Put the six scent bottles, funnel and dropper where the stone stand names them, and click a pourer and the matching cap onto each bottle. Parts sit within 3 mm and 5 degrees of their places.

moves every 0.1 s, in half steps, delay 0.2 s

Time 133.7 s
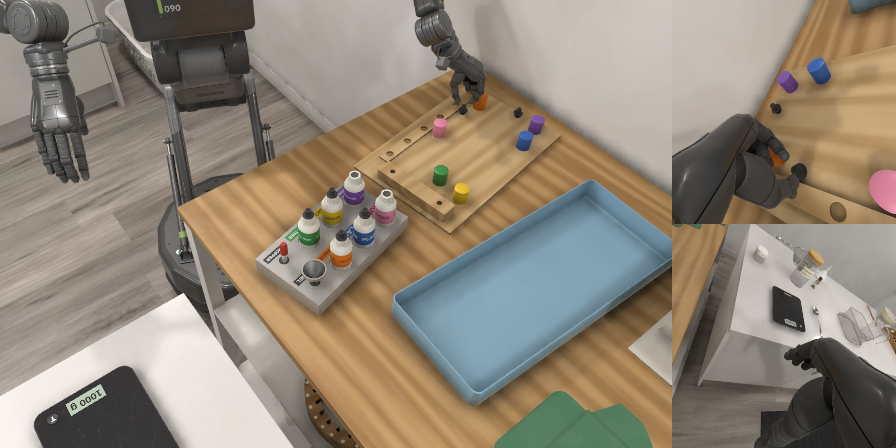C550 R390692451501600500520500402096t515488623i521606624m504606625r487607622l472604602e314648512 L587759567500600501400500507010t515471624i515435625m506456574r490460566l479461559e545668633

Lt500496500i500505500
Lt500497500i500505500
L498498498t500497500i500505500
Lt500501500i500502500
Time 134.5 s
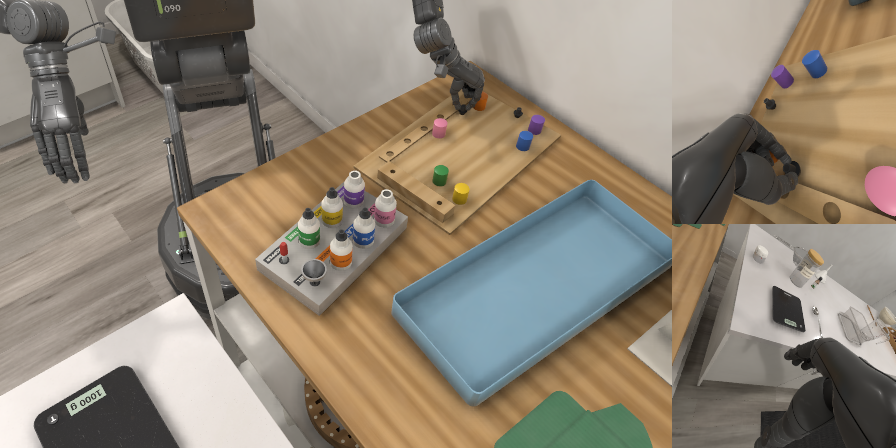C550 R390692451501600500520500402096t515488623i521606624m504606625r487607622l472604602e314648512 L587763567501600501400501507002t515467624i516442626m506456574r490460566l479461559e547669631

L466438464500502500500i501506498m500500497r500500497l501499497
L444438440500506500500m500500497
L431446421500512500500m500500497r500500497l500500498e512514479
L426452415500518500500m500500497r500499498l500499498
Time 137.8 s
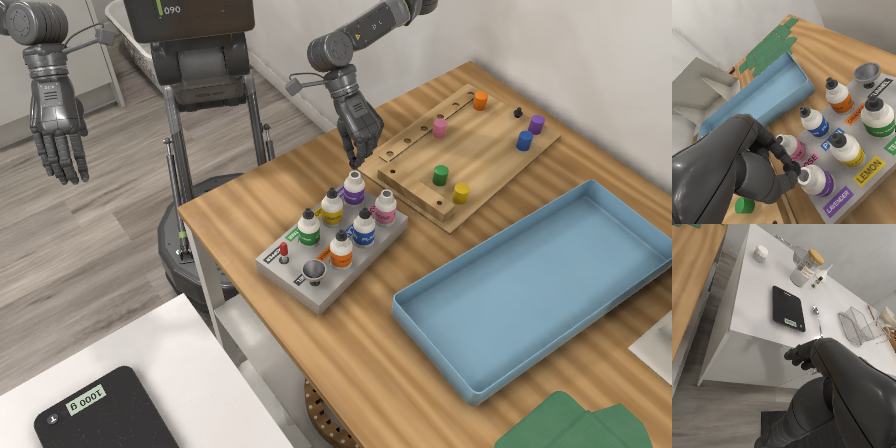C550 R390693451501600500520500402096t515488623i521606624m504606625r487607622l472604602e314649512 L513728483501600498442503581001t515465624i516442625m506456565r490459559l479459553e549678565

L498506502500500498500
L498516500502500496500
L498522502
L500522502
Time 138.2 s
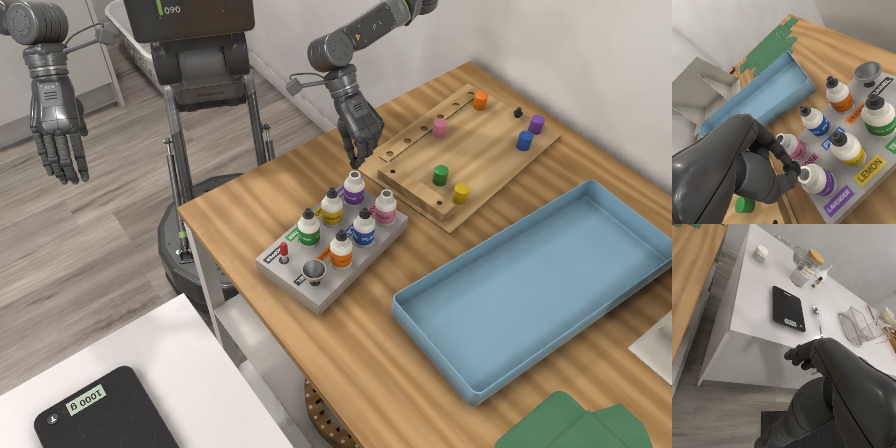C550 R390693451501600500520500402096t515488623i521606624m504606625r487607622l472604602e314649512 L513729483502600498442503581001t515465624i516442625m506456565r490459559l479459553e549678565

L500518502
L500516502
L500514502
L500514502
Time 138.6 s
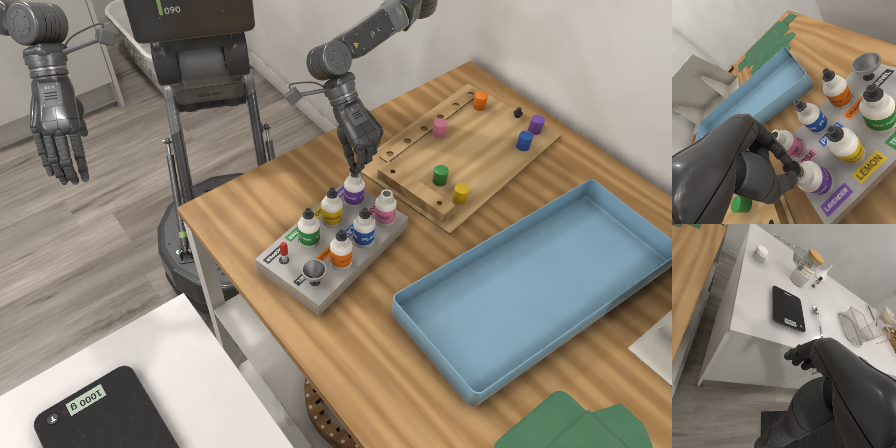C550 R390693451501600500520500402096t515488623i521606624m504606625r487607622l472604602e314649512 L513733483503600499442503581001t515465624i516442625m506456565r490459559l479459553e548680565

L500508502
hold
hold
hold
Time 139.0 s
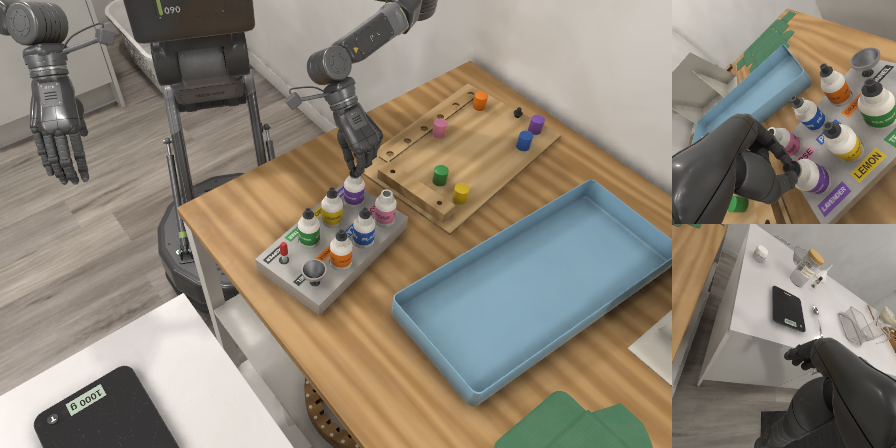C550 R390693451501600500520500402096t515488623i521606624m504606625r487607622l472604602e314649512 L513736483503600499442503581001t515465624i516442625m506456565r490459559l479459553e548681564

L498506502t502489497i501510497
L498518502t502483494i502516494r500499499l500500499
L500528502i503516494m500499499r500499498l500499499
L500536504t503483494m500499498l500499498e498506498
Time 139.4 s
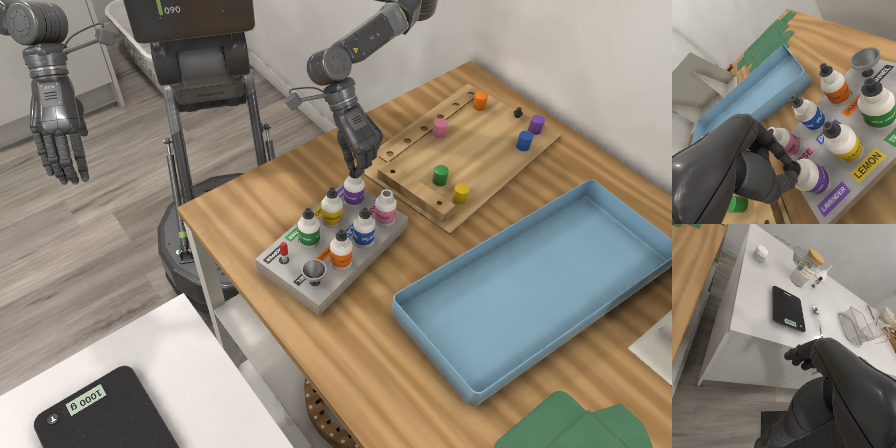C550 R390693451501600500520500402096t515488623i521606624m504606625r487607622l472604602e314649512 L513737483503600498442503581001t515465624i516442625m506456565r490459559l479459553e548681565

L500540504t502484494i503517493r499499498
L500544504
L502546502
hold
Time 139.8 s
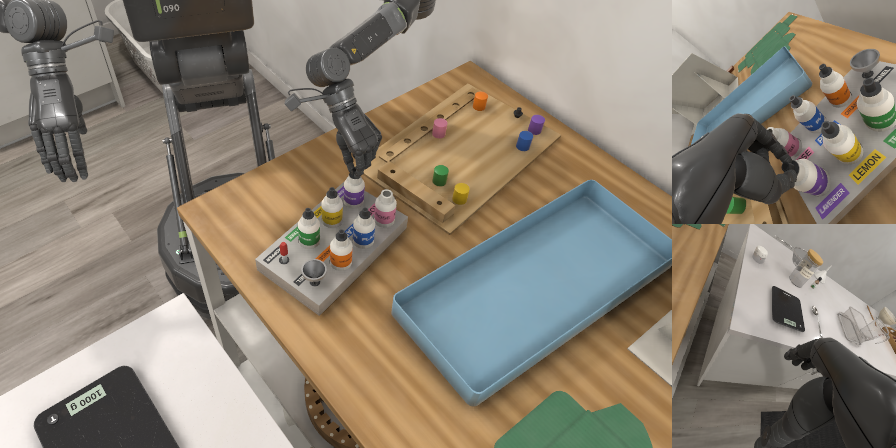C550 R389692452501600500520499402096t515488623i521606624m504606625r487607622l472604602e314648512 L513737483504600496442505581000t515464623i516442625m506455563r490457556l478458551e548681564

hold
hold
L502524504
L502506506t502488497i502513496
L502498504t501496499i501505499
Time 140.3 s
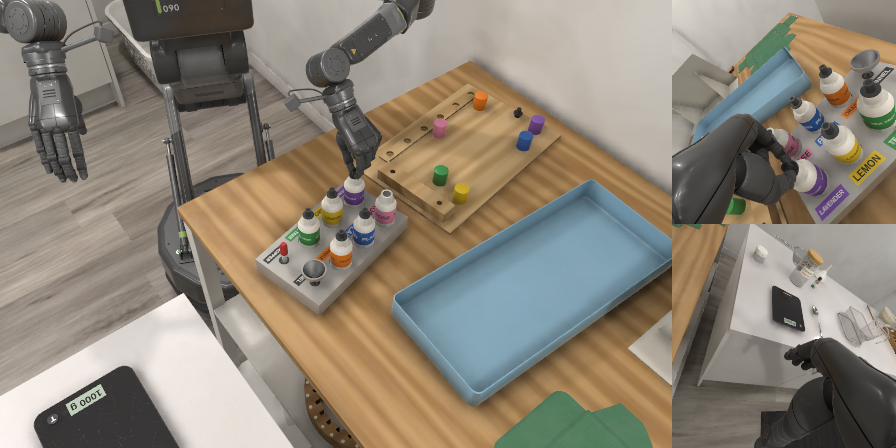C550 R389692452501600500520500402096t515488623i521606624m504606625r487607622l472604602e314649512 L513737482504600496442505581001t514464623i516442625m506455563r489457556l478458551e548681564

L502494504t500501500i500499500
L500494504i500498500
L500490504t500498499i500501499
L506470506t500499500i500501500
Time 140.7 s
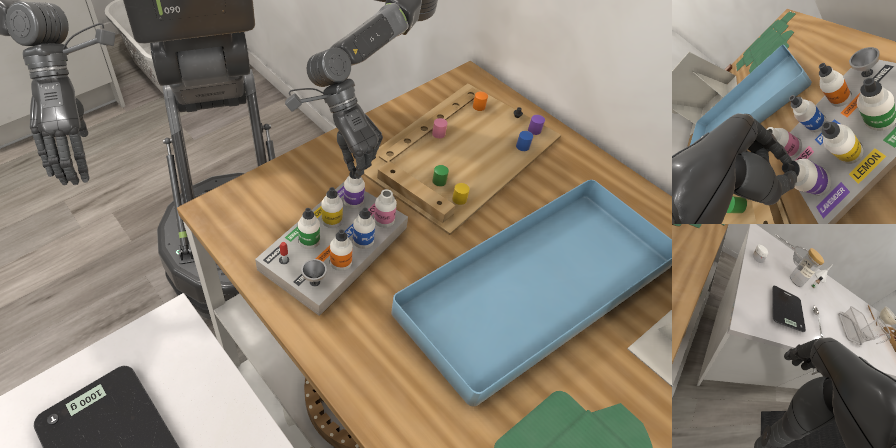C550 R390693450501600500520500402096t515488623i521606624m504606625r487607622l472604602e314649512 L513737482503600499442503581002t515465624i516442626m506455563r489457556l478458551e548681564

L517450515t500502500i500498500
L548452537t500504500i499496500
L576472559500496500500i499495500m500502503r500502503l501502502
L597494573500492500500t500503501m500501504r501503504l501503503
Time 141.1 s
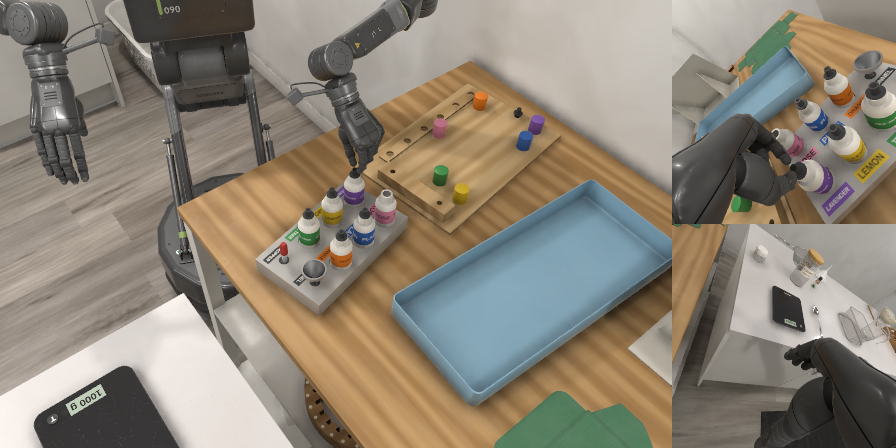C550 R390693451501600500520500402096t515488623i521606624m504606625r487607622l472604602e314649512 L514732484503600499442503581003t514466623i516441626m506455563r489457556l478458551e549679566

L601508577500490502500i500498500m500501508r500502506l500502505
L601516577500486502500t501501501
L599520575500484500500t501501500r500500503l500500503
L599520573500482500500m500500502r500500502
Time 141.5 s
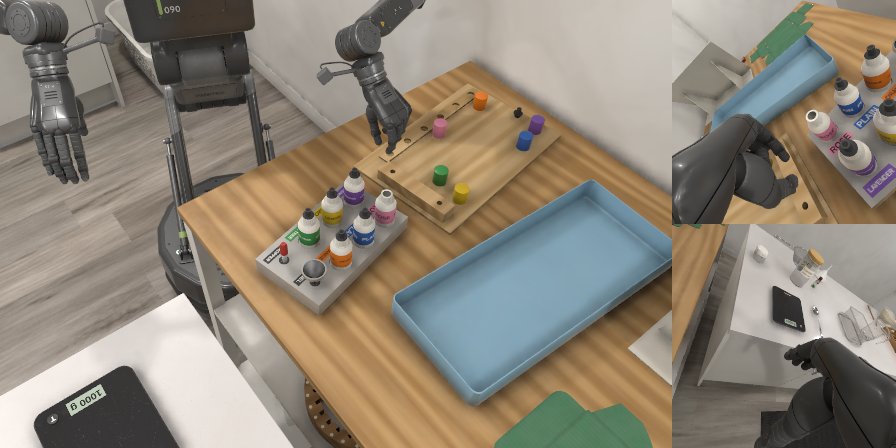C550 R390693451501600500520500402096t515488623i521606624m504606625r487607622l472604602e314649512 L531730496503600499438503579009t514470624i515436626m507456568r490460560l479461554e554677585

L601522575500480500500m500500502r500500502l501500502
L599520575500478500500m500500502r500500502
L599520575502476500500m500500502r500500502l501500502
L599520575502476500500r500500502e490490563
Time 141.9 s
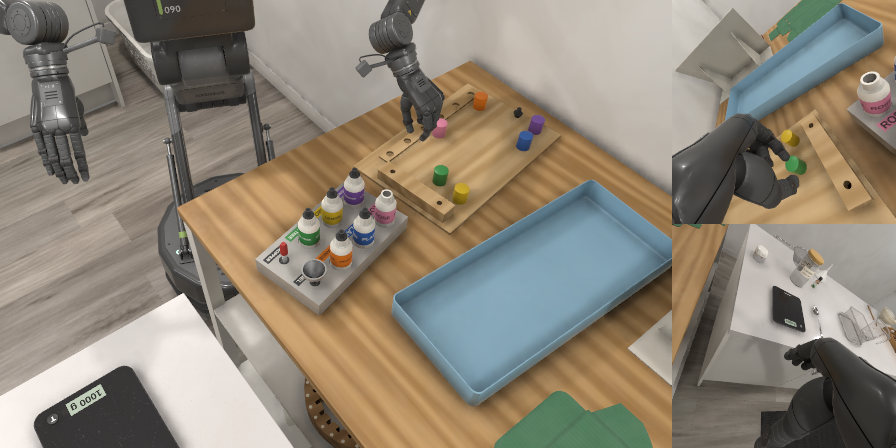C550 R390693451501600500520500402096t515488623i521606624m504606625r487607622l472604602e314649512 L550734510502600499430502571010t515471624i515435625m507457572r490460564l478461557e554675604

L599520573500476502500l500500501e488494557
L597520573500476502500e486496551
L599520573500476500500
L599520575500478500500
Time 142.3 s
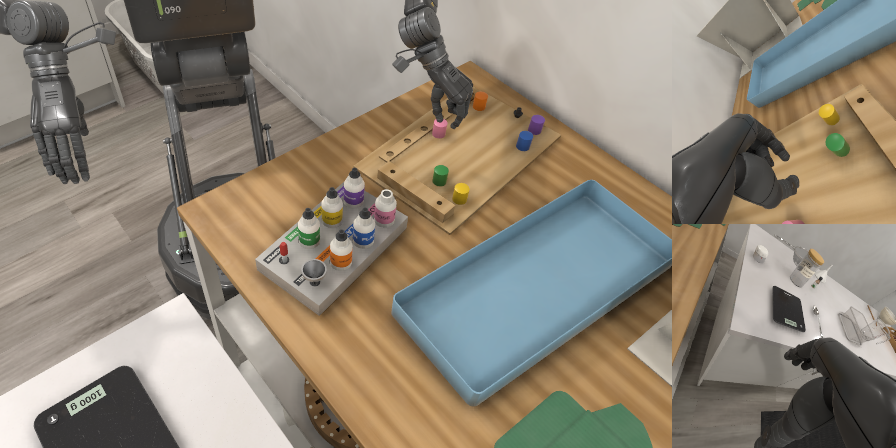C550 R390693451501600500520500402096t515488623i521606624m504606625r487607622l472604602e314649512 L570738525502600500419501559010t515471624i515435625m507457574r490460566l479461559e552673617

L599520573500478500500
L597520573500480500500
L597522573500482500500
L597522573500484500500
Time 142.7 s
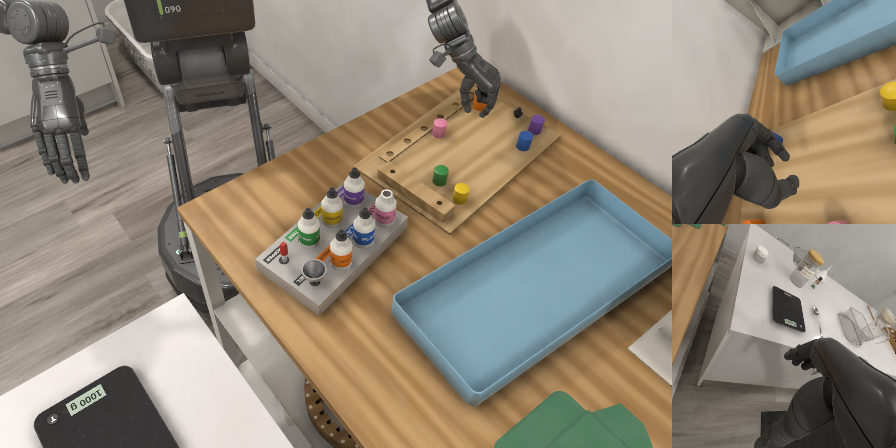C550 R390692451501600500520500402096t515488623i521606624m504606625r487607622l472604602e314649512 L589743539501600500411501546010t515471624i515435625m507457574r490460566l478461560e549671624

L597522573500486500500e500504502
L597522571500490500500e502510496
L590524566500494498500
L569526551502496498500
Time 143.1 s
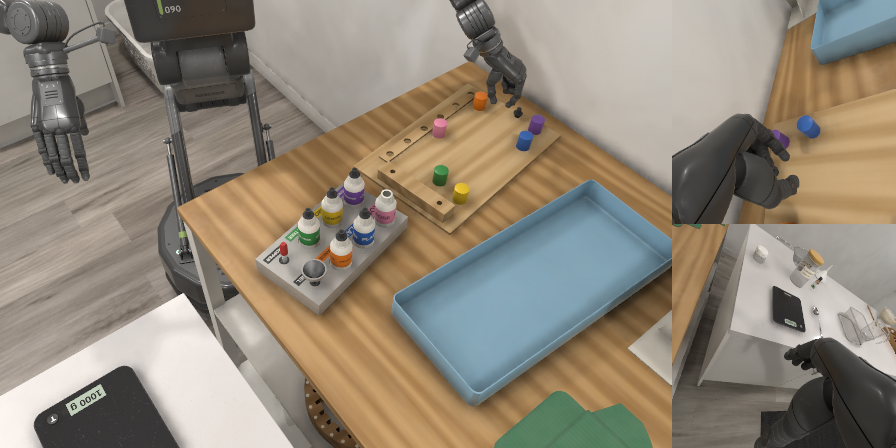C550 R390692451501600500520500402096t515488623i521606624m504606625r487607622l472604602e314649512 L608747553500600500407500536010t515471624i515435625m507457574r490460566l478461560e549670626

L542528531
L517518511
L506506504
hold
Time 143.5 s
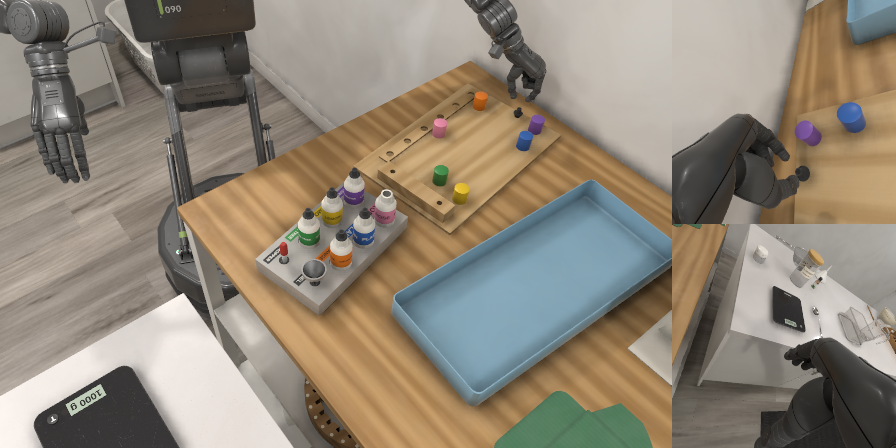C550 R390692451501600500520500402096t515488623i521606624m504606625r487607622l472604602e314649512 L623753563500600500406500533010t515471624i515435625m507457574r490460566l478461560e550672623

hold
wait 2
L496498496
L494498496
hold
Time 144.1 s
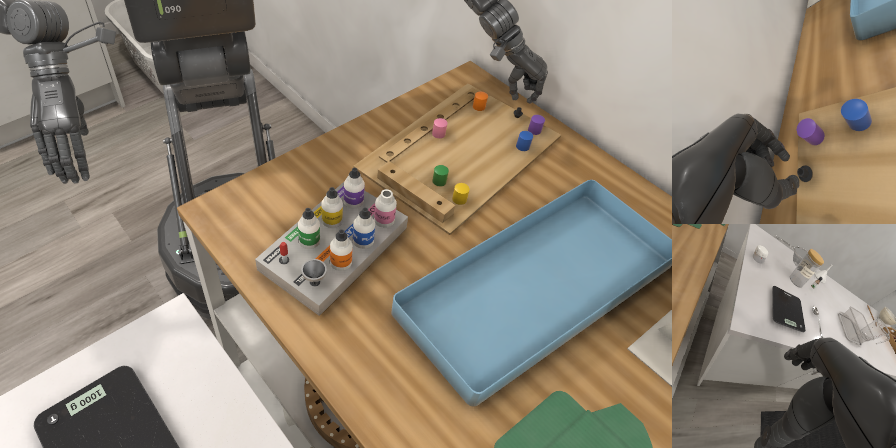C550 R390692451501600500520500402096t515488623i521606624m504606625r487607622l472604602e314649512 L624754564500600500406500533010t515471624i515435625m507457574r490460566l478461560e550672623

hold
hold
L498514500
L500530500
L500540500500498500500
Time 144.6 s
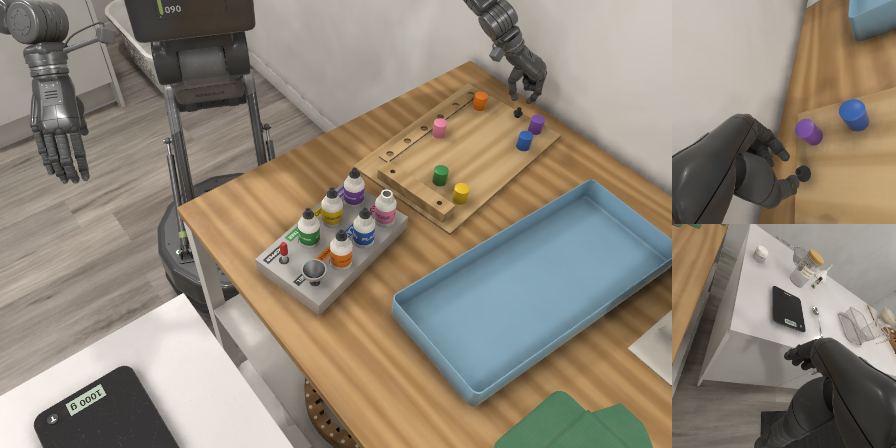C550 R390692451501600500520500402096t515488623i521606624m504606625r487607622l472604602e314649512 L623754564500600500406500533010t515471624i515435625m507457574r490460566l478461560e550672623

L500534500t500498500i500503500
L498524498t500496500i500505500
L498514500i500505500
Lt500496500i501506500
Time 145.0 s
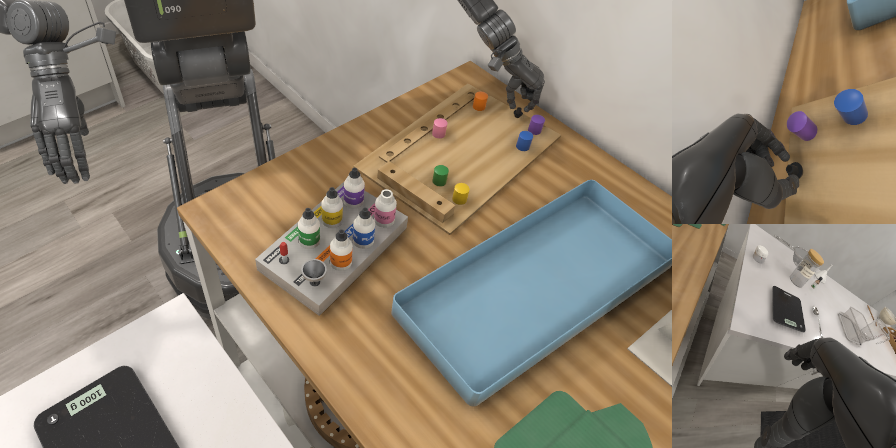C550 R390693451501600500520500402096t515488623i521606624m504606625r487607622l472604602e314649512 L623761564500600500405500532008t515470624i515437626m507457574r490460566l478461560e551673619

Lt500496500i501505500
L498498500i501506500
Lt500498500i500503499
Lt501495498i501507497m500500497r500500497l500499498
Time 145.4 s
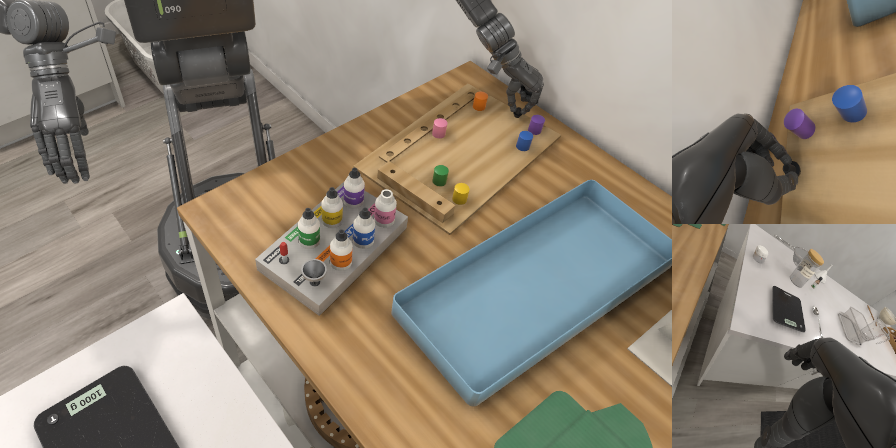C550 R390692451501600500520500402096t515488623i521606624m504606625r487607622l472604602e314649512 L623763564500600500405500532002t515467624i516442626m507457574r490460566l478461560e551673618

L496496500t501494498i501506497l501500497
L494474496t500491498i501508498m500500497r500500497l501500497
L489450489m500500497r500500497l501499498
L468434468498502500500m500500497r500500497l500500498
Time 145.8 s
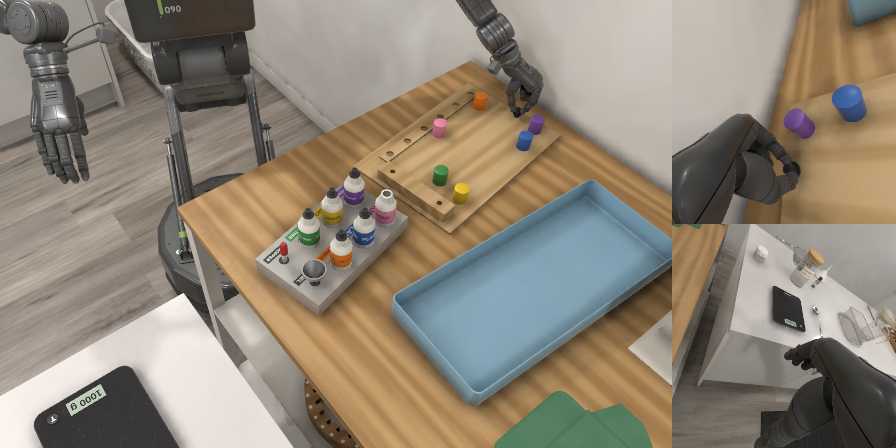C550 R390693451501600500520500402096t515488623i521606624m504606625r487607622l472604602e314649512 L623763564500600500405500532001t515467624i516443625m507457572r490460564l479461557e551673618

L445434448498504500500t501493498m500500497r500500497l500500498
L429442429500506500500m500500497r500499497l500500498
L423452422500508500500
L419460418500512500500
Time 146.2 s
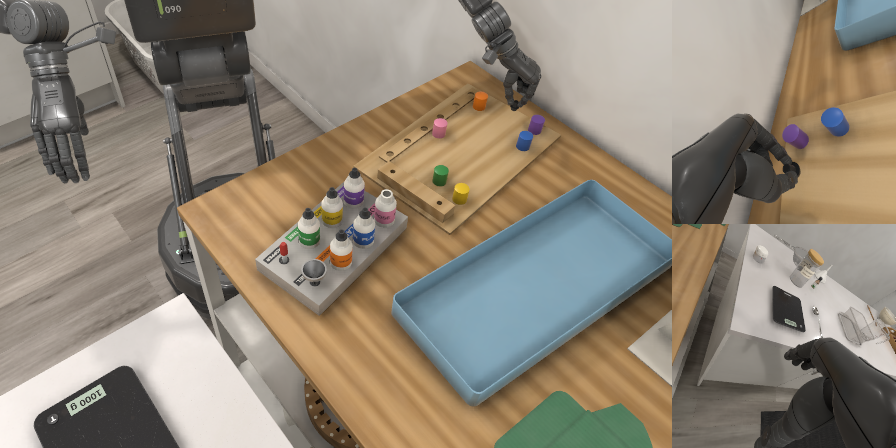C550 R390692451501600500520500402096t515488623i521606624m504606625r487607622l472604602e314649512 L616751557500600500406501534001t515466625i516443626m507457568r490460560l479461555e550671623

L419464418500514500500m500499498r500499499l500499499
L417468418500516500500
L417470418500518500500
L417472418500520500500
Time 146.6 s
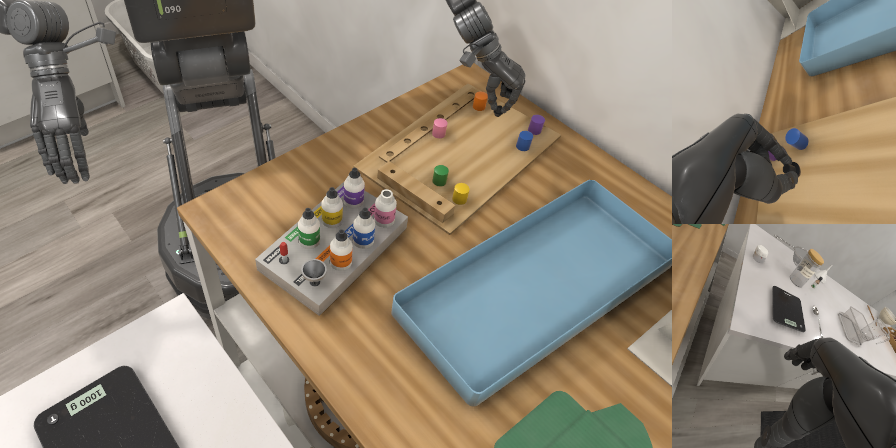C550 R390693451501600500520500402096t515488623i521606624m504606625r487607622l472604602e314649512 L601744541501600500409501541001t515466625i516443626m507456566r490458559l478460553e550671622

L417474418500522500500
L417476418500522500500
L417476418498524500500
L416474416498524500500
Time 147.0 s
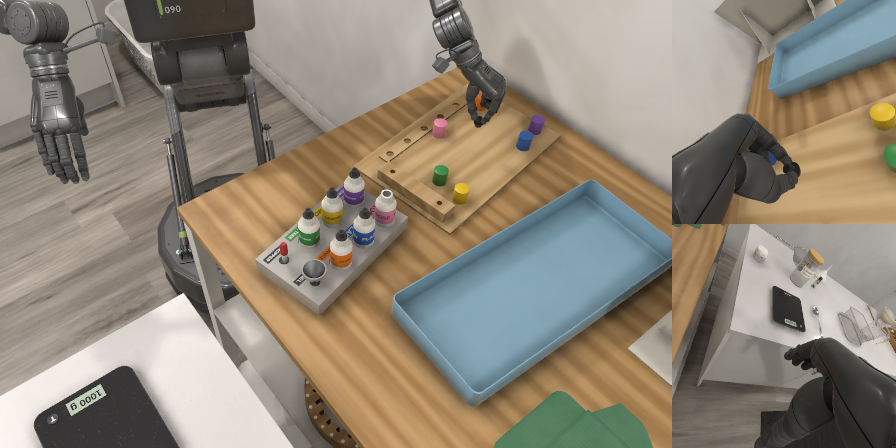C550 R390693451501600500520500402096t515488623i521606624m504606625r487607622l472604602e314649512 L586739526501600500415501553001t515466625i516443626m507455565r490458558l478459553e552672616

L415474420500524500500
L415474418500524500500
L417476418500524500500
L417474418498522500500e505502428
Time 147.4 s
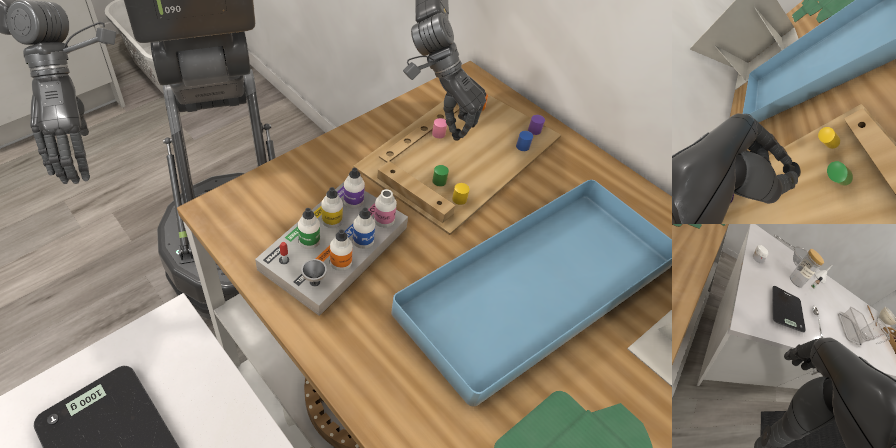C550 R390693451501600500520500402096t515488623i521606624m504606625r487607622l472604602e314649512 L570734510501600499424502566001t515466625i516443626m507455565r490458558l478459553e554674606

L417474418498520500500
L417474420498518500500
L415476420500518500500
L417476420500514500500
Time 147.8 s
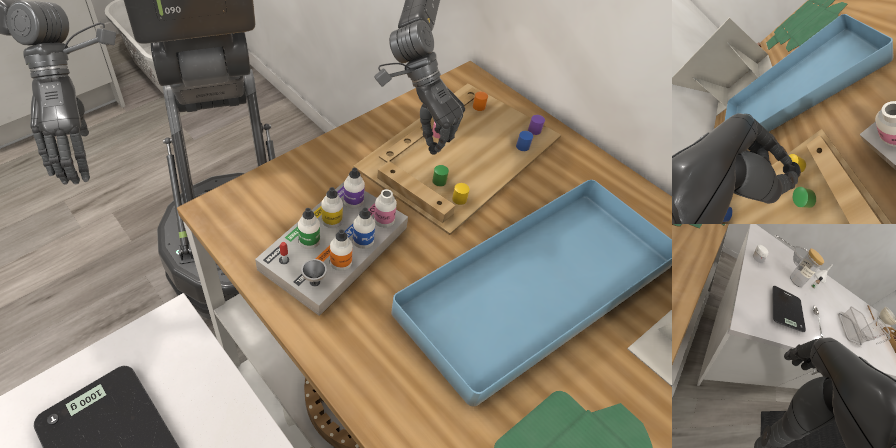C550 R390693451501600500520500402096t515488623i521606624m504606625r487607622l472604602e314649512 L554730494501600498435502576001t515466625i516443626m507455565r490458558l478459553e554675593

L417476418498512500500
L419480420498508500500
L423486426500506498500
L445502450
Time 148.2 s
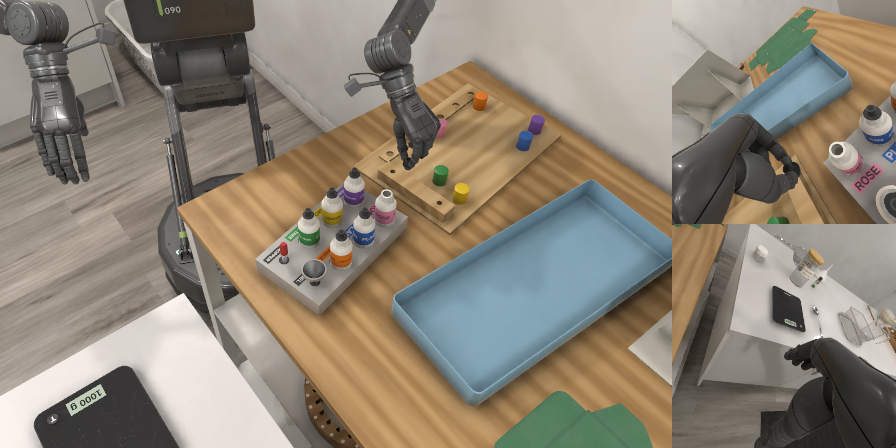C550 R390693451501600500520500402096t515488623i521606624m504606625r487607622l472604602e314649512 L538726478501600498442502582001t515466625i516443626m507455565r490458558l478459553e552676576

L468518472498502500500
L490520493
hold
hold
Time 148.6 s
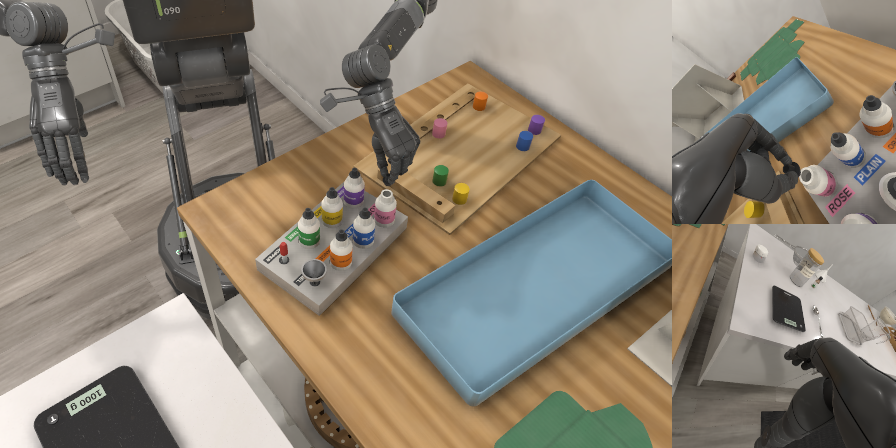C550 R389693450501600500520500402096t515488623i521606624m504606625r487607622l472604602e314649512 L529728468502600498444503583001t515466625i516443626m507455565r490458558l478459553e548677563

hold
hold
hold
hold
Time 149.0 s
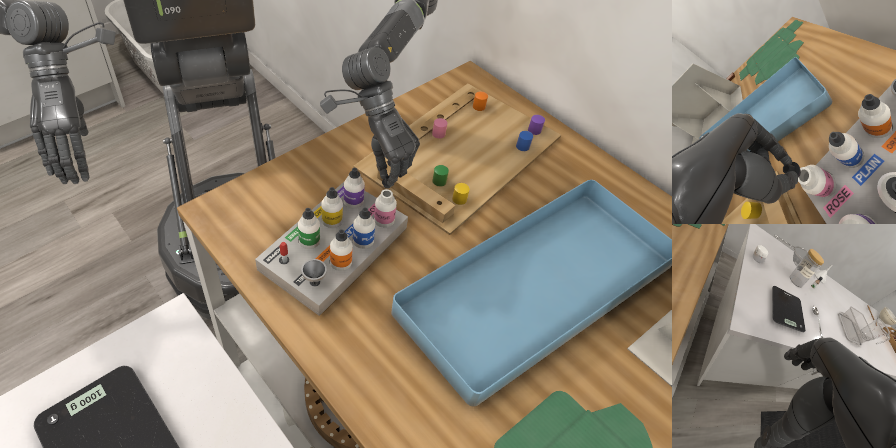C550 R390693451501600500520500402096t515488623i521606624m504606625r487607622l472604602e314649512 L529728468501600497444503583001t515466625i516443626m507455565r490458558l478459553e548678563

L502496504
hold
L500496504
hold
hold
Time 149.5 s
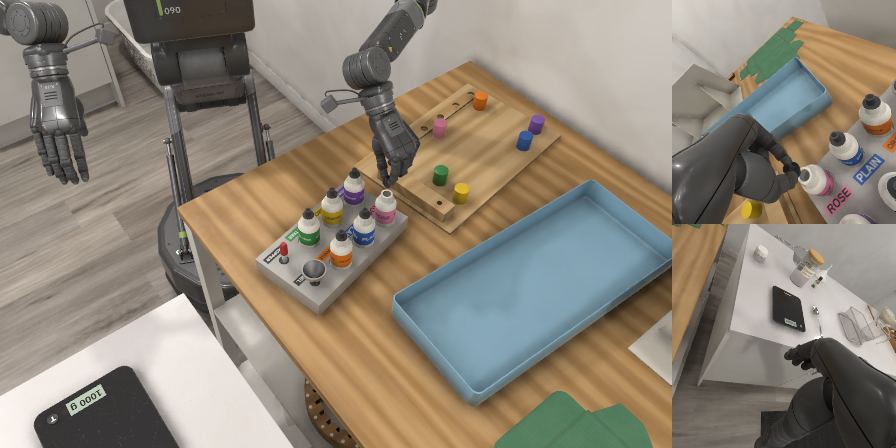C550 R390693451501600500520500402096t515488623i521606624m504606625r487607622l472604602e314649512 L529728469501600497444503583001t515466625i516443626m507455565r490458558l478459553e548678563

L500498502
L500504502
L500514500
L500520498502500500500e497498492
L498522498e497498492
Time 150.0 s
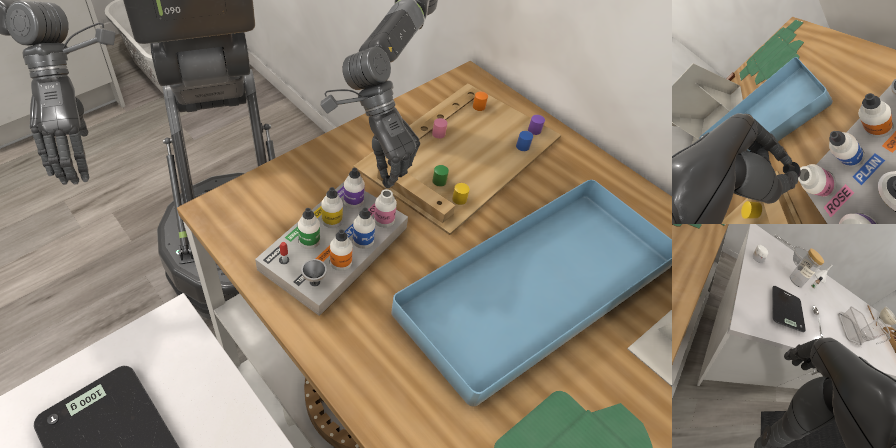C550 R390693451501600500520500402096t515488623i521606624m504606625r487607622l472604602e314649512 L529729469501600497444503583001t515466625i516443626m507455565r490458558l478459553e548678563

L498518500t502492498e498500496
L498518502e498510498
L500516502
L500514502
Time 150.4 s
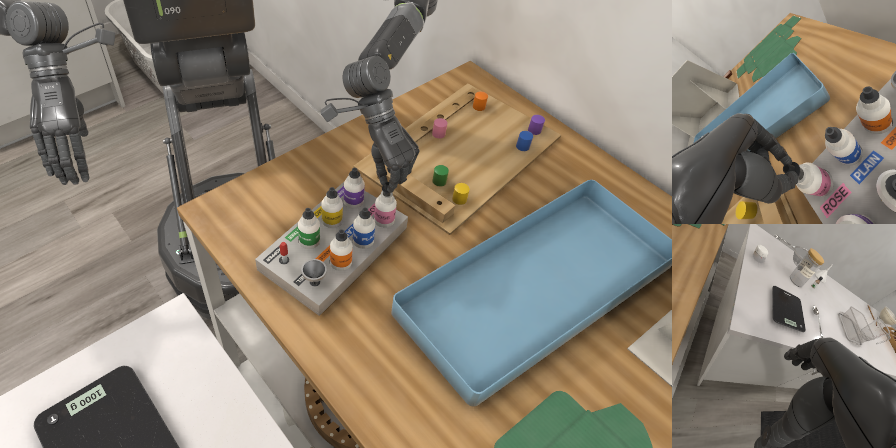C550 R390693451501600500520500402096t515488623i521606624m504606625r487607622l472604602e314649512 L529733468501600498444502583001t515466625i516443626m507455565r490458558l478459553e547678562

L500512502
Lt501493498i501507498
Lt500495498i501505498m500500501r500500501l501500501
Lm500501502
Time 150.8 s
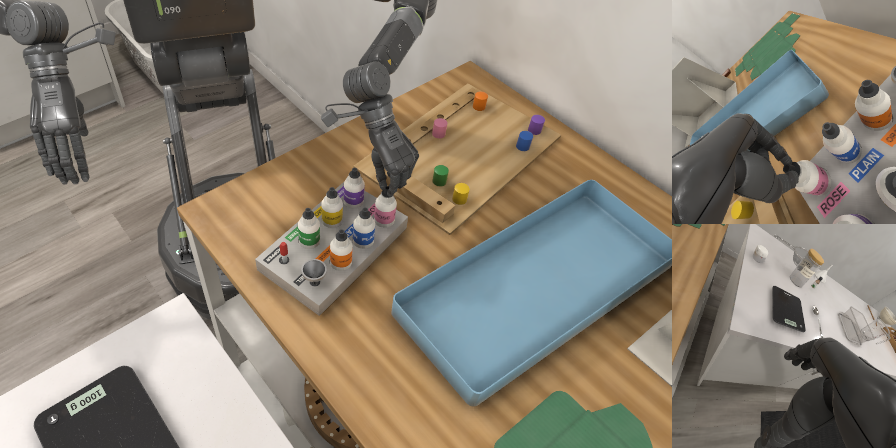C550 R390693451501600500520500402096t515488623i521606624m504606625r487607622l472604602e314649512 L529736468501600498444502583001t516466625i516443626m507455565r490458558l478459553e547680562

hold
L498498502t501493498i501506498r500500501
L498506502t501491498i501508498r499500500
L498516502i501509498m500499498r500500499l500500499
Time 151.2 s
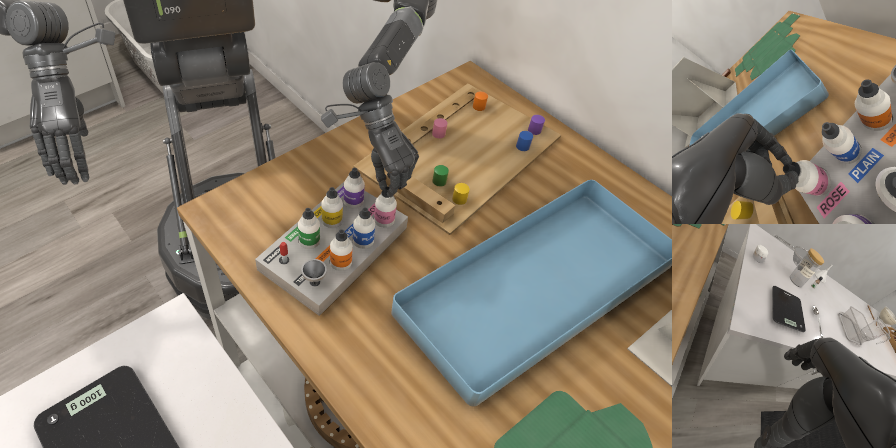C550 R390693451501600500520500402096t515488623i521606624m504606625r487607622l472604602e314649512 L529736468501600498444502583001t516466624i516443626m507456567r490458559l479459554e547680562

L500526502r500499498
L500536504t501489497i502511496m500499498r500499498l500499498
L500540504t501488496i502512495m500500498r500499498
L502542504t501486496i503514495l500499498
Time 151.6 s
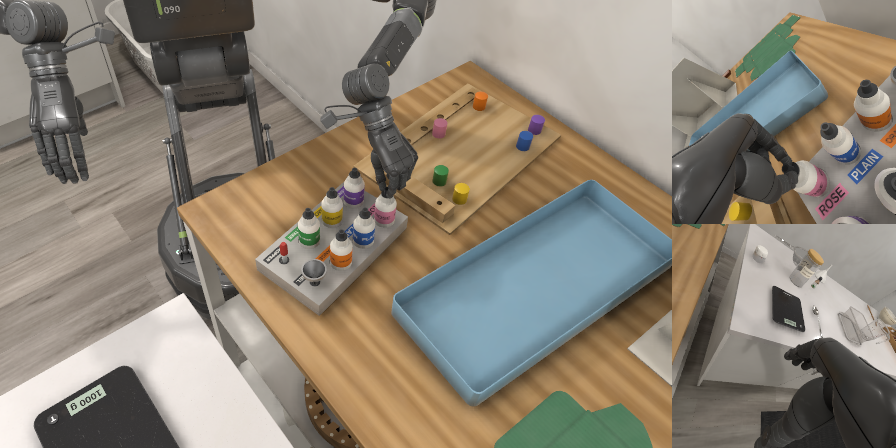C550 R389692451501600500520500402096t515488623i521606624m504606625r487607622l472604602e314649512 L529737468501600497444503583001t516466624i516444626m507455565r490458558l479459553e547680562

L502544502t501485496i503516494m500500498r500499498
Lt501484495i503518493
Lt502483494i503519492
Lt502483494
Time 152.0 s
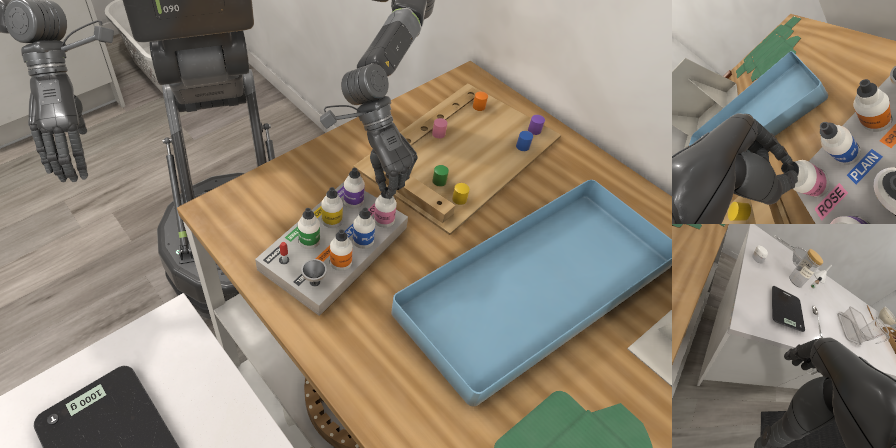C550 R389692452501600500520499402096t515488623i521606624m504606625r487607622l472604602e314649512 L529737468501600496444504583001t515465624i516443626m507455563r490457556l478458551e547681562

hold
hold
L502532504
L502512504t501484495i501518493
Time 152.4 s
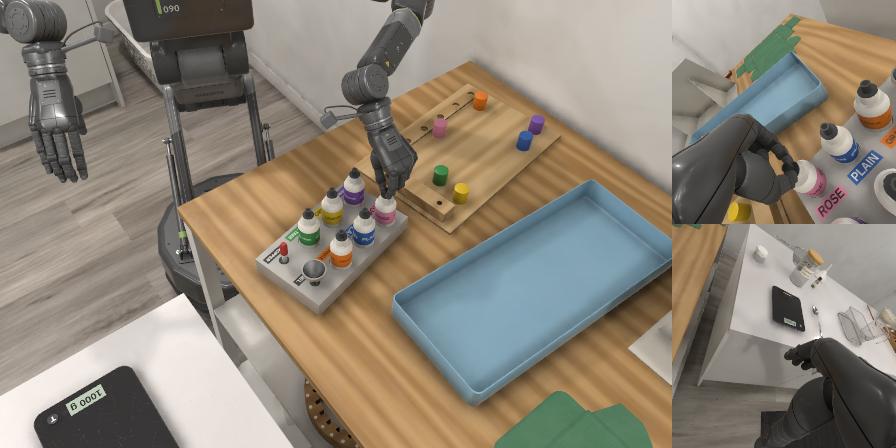C550 R389692452501600500520500402096t515488623i521606624m504606625r487607622l472604602e314649512 L529737468501600496444504583001t515465624i518444626m507455563r490457556l478458551e547681562

L502502504t501492498i500509497
L500494502t501500500i501500500
L500494504t501501500i501499500
L500494504t500501500i501498500
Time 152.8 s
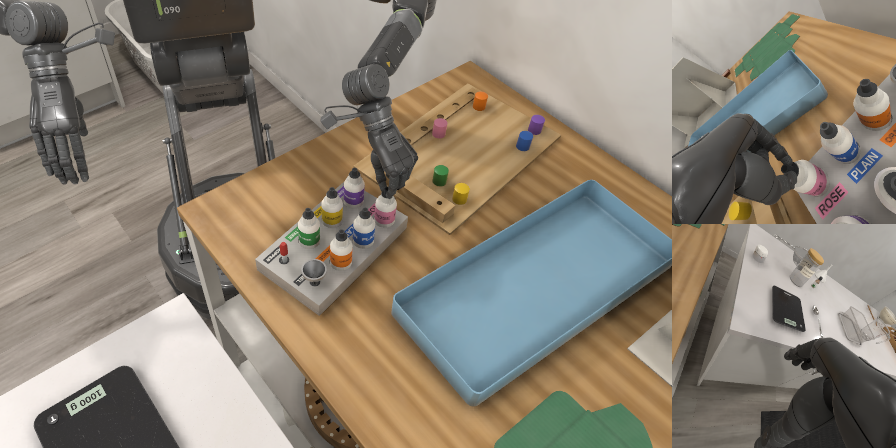C550 R389693451501600500520500402096t515488623i521606624m504606625r487607622l472604602e314649512 L529737468501600498444502583001t515466624i517444626m507455563r490457556l478458551e547681562

L498484504t500502500i500498500
L498464502t500503500i500497500
L498462502i500497500
L500476502i499495500m500501504r500502504l500502503
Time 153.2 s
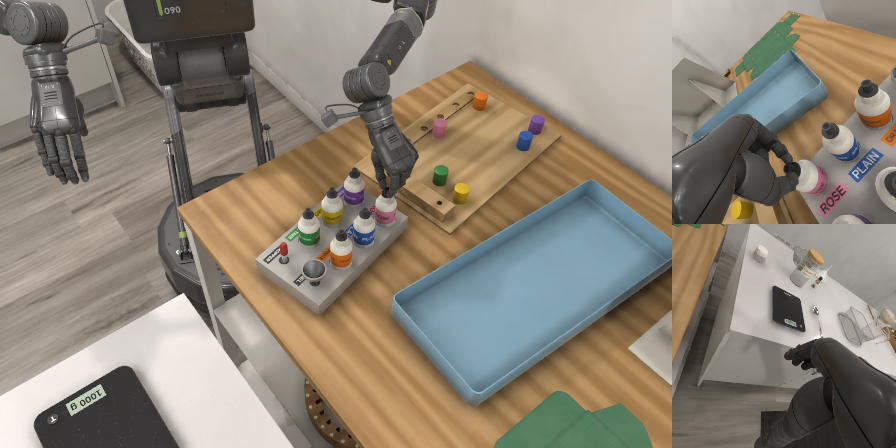C550 R390693451501600500520500402096t515488623i521606624m504606625r487607622l472604602e314649512 L529735468501600498444502583005t515468624i518441626m507455563r490457556l478458551e547680562

Lt499500500i498497499m500502507r500501503l500501503
Lm499501509r500502507l501502506
Lr500500504l500500504
Li499499500m500500501r500500502l500500502
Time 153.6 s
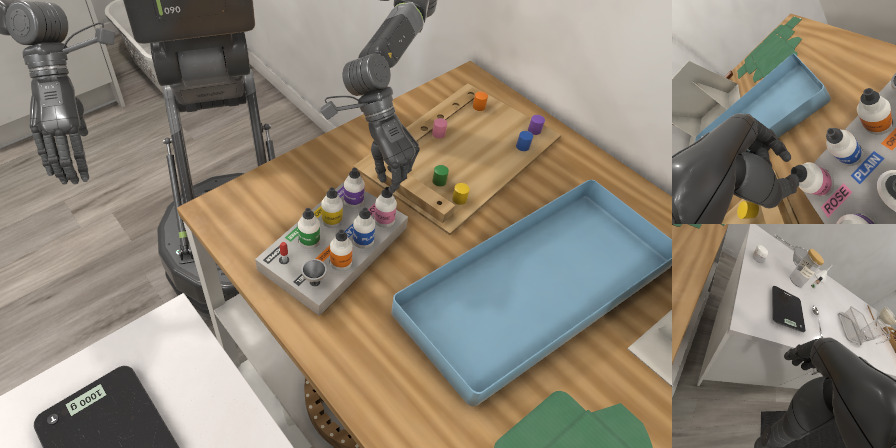C550 R390693451501600500520500402096t515488623i521606624m504606625r487607622l472604602e314649512 L529731468501600498444502583008t515470624i517437626m507457568r490458559l478459553e547679562

Lt500506501i499492502m500501504r500500501
Lt500519503i501479503m499499522l500500501
Lt500533501i505468501m498471548r500500502
Lt501535498i508470498m499448548r500501503l501501502
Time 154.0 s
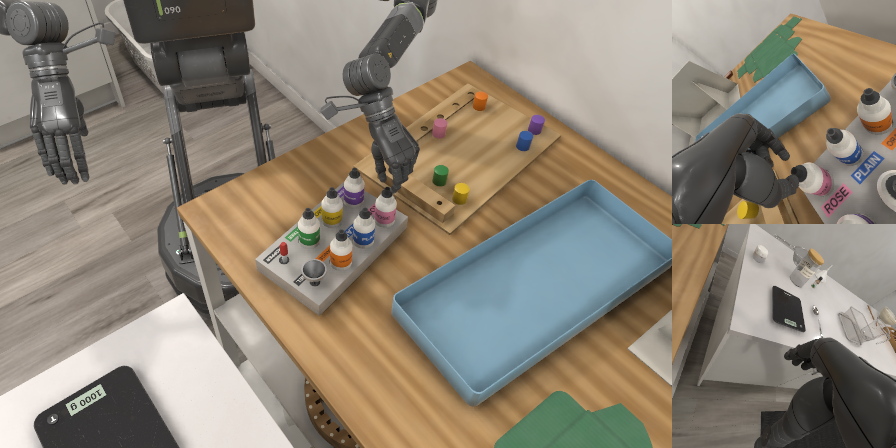C550 R390693451501600500520500402096t515488623i521606624m504606625r487607622l472604602e314649512 L529732468501600498444502583013t514473625i515432627m506458574r490459562l478460556e547679562

Lt501525496i506479496m501440529l501501502
Li504489497m502463507l501501502
Lm501482499
hold
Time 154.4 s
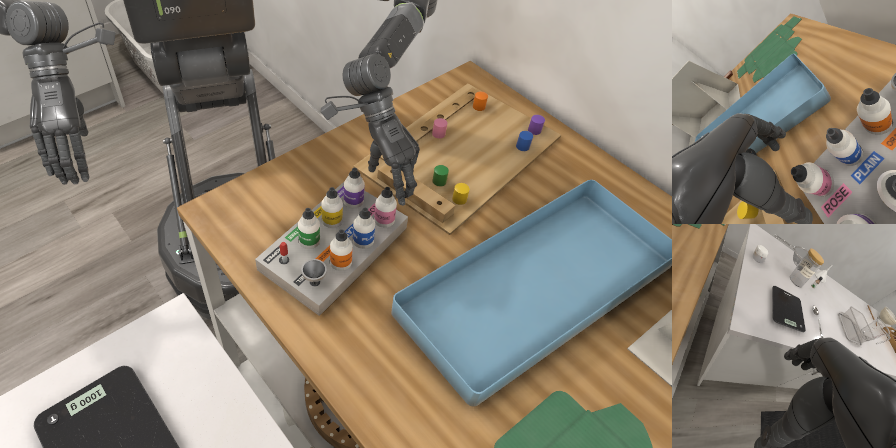C550 R390693451501600500520500402096t515488623i521606624m504606625r487607622l472604602e314649512 L529732468501600498444502583093t515509624i523398625m505404626r490460565l479461559e547679562

hold
Lm500499500
L506498506t500492501i500504501m500505500e502490502
L520498523500496500500t500486501i500510501m500511500e510490523
L541502545500492500500t500485501i500512501m500513500
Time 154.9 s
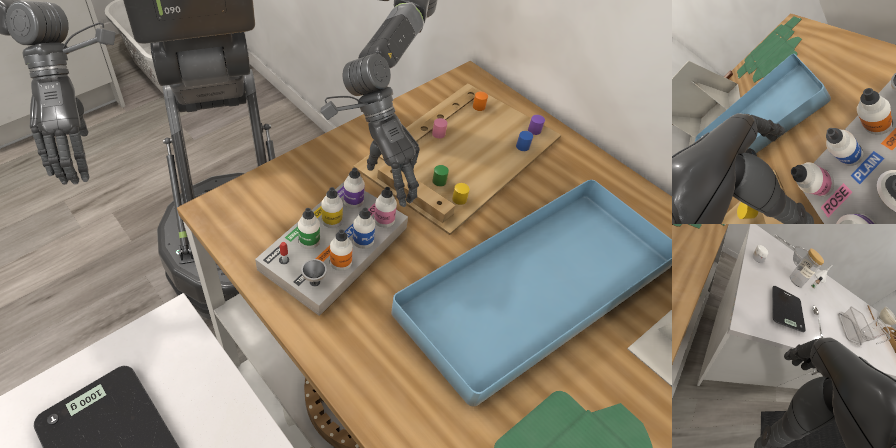C550 R390693451501600500520500402096t515488623i521606624m504606625r487607622l472604602e314649512 L529732468501600498444502583096t515512623i524394624m506394625r490460566l479461560e547679562

L562514566500482500500t500487500i500512500m500513500
L573526577500472500500t500487500i500511500m500513500
L577532582500464502500t500487500i500511500m500512500
L575534579502460502500t500492500i500512500m500512500
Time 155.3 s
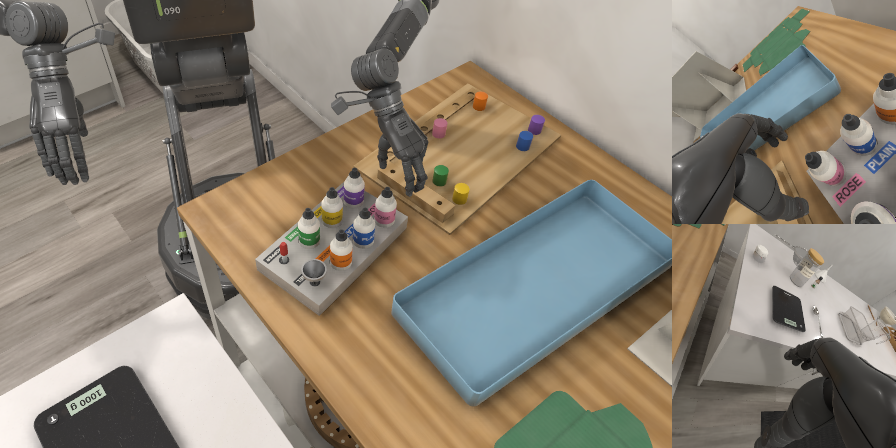C550 R390693451501600500520500402096t515488623i521606624m504606625r487607622l472604602e314649512 L536733475501600498440502580074t515496624i524407626m506408625r490460566l479461560e550678570

L573534577502458502500t500495500i500506500m500505500
L573536577502462500500i500505500m500504500
L573538579502468500500i500501500m500501500
L567540573502478500500t500501500m501500500
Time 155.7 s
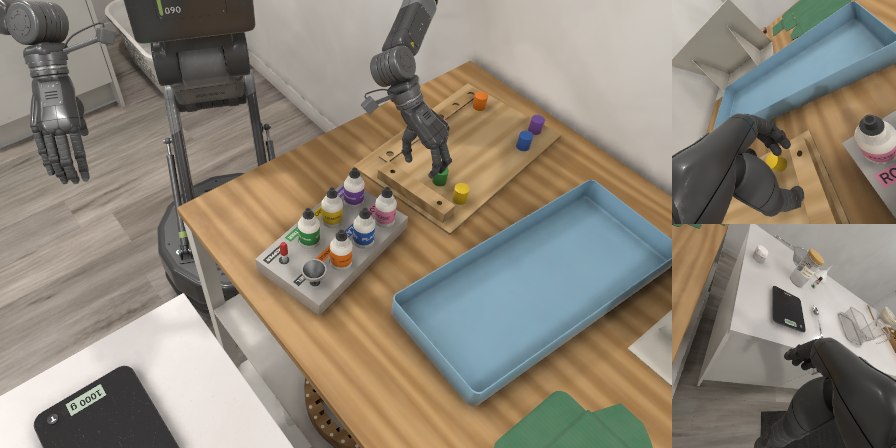C550 R390693451501600500520500402096t515488623i521606624m504606625r487607622l472604602e314649512 L551739490500600499421501562048t515484624i524421626m506422625r490460566l479461560e553679582

L549540551500488500500t500498500i500502500m500501500
L526534530t500491499i500506499m500504499r500500498l500500498
L507520511t500499500i500501500m500501500r499500500l500500501
Li500499500l500500501
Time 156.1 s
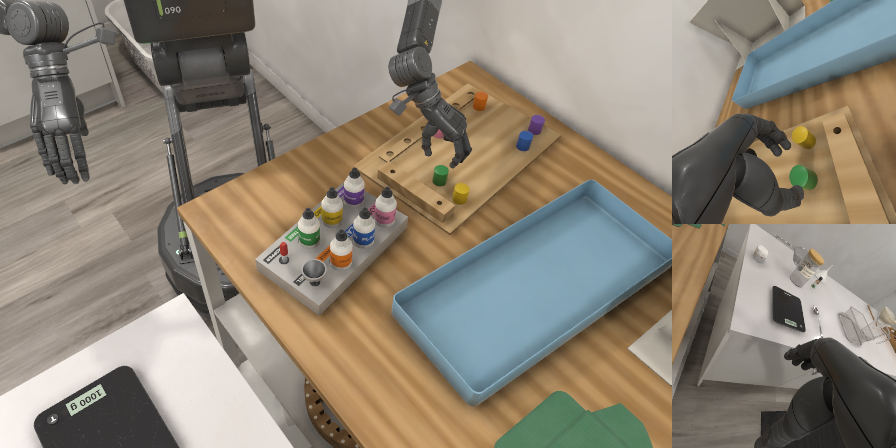C550 R390693451501600500520500402096t515488623i521606624m504606625r487607622l472604602e314649512 L564748504500600500412500548046t515484624i524422626m506422625r490460566l479461560e554679592

L498498500i500498501r500500501l500500501
hold
hold
L498512500i500500499
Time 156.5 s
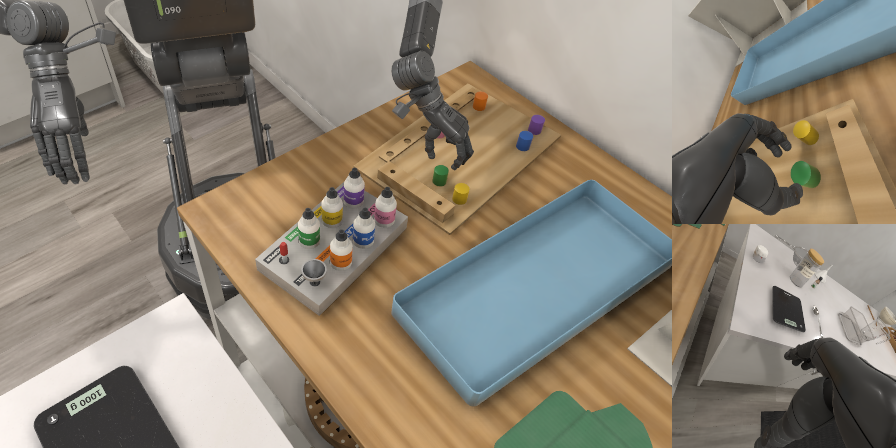C550 R390693451501600500520500402096t515488623i521606624m504606625r487607622l472604602e314649512 L565750505500600500412500548044t515482624i524423626m506424625r490460566l479461560e554680593

L498532500
L498546502502498500500e499504484
L498546502t500499500i500501500m500501500
L498532500t500493500i500507500m500506500
L498522500t500488500i500511500m500511500
